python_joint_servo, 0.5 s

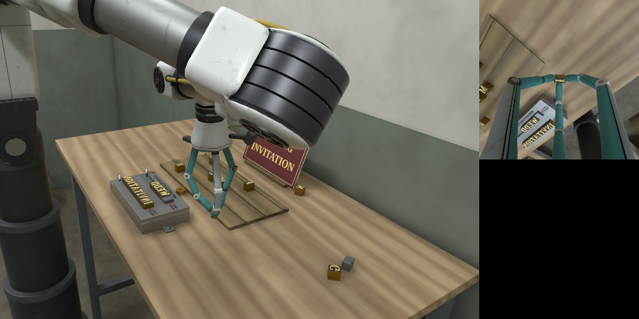R joints 60 55 -98 140 52 -84 -104, 346 -156 87, 4 0 -100, -97 -23 -3, 16, tips 0 -17 199, 15 12 200, -6 3 196. Torso joints 534. Base. Camera -25 -812 529, 51 76 -40, 84 -54 3
arm.servo_j([1.046, 0.957, -1.706, 2.443, 0.904, -1.461, -1.820])
arm.gripper.move(0.016)
arm.move_thumb(0.000, -0.017, 0.199)
arm.move_index(0.015, 0.012, 0.200)
arm.move_middle(-0.006, 0.003, 0.196)
torso.move(0.534)
base.move(0.000, 0.000, 0.000)

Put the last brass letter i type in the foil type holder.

arm.servo_j([0.924, 0.453, -1.680, 2.372, 0.771, -1.770, -0.998])
arm.gripper.move(0.001)
arm.move_thumb(0.000, -0.008, 0.196)
arm.move_index(0.006, -0.001, 0.196)
